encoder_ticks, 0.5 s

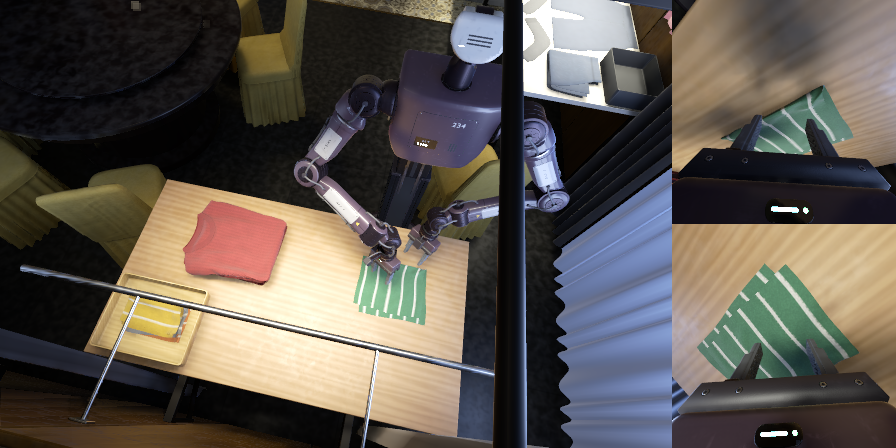R joints 26 31 -74 94 -38 -59 -31, 378 -59 871, 28 3 -96, -60 -77 -20, 63. L joints 11 42 -83 108 6 -56 41, 275 54 871, 34 -17 -92, 62 78 8, 63. Torso joints 940. Base. Camera 905 -188 2265, -45 -5 -89, -19 98 4
2345,2400,1211,3119,1621,1373,1691,63,2174,2522,1108,3281,2120,1411,2515,63,940,0,0,2048

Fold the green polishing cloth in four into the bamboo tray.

2412,2301,1234,2973,1480,1429,1595,67,2105,2431,1251,3225,2004,1355,2656,67,940,0,0,2048
